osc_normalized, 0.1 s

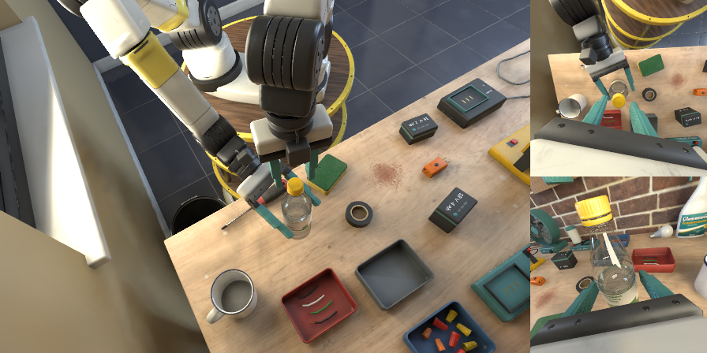R 526 236 83, 39 82 -43, 90 -43 0, 86. L 520 223 245, 0 0 -100, -48 88 0, 48. Camera 811 303 745, -47 -22 -85, -26 96 -11

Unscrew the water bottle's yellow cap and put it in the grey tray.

[0.000, 0.000, 0.000, 0.000, 0.000, 0.000, -0.56, 0.001, 0.001, -0.003, -0.002, 0.004, 0.000, 0.18]
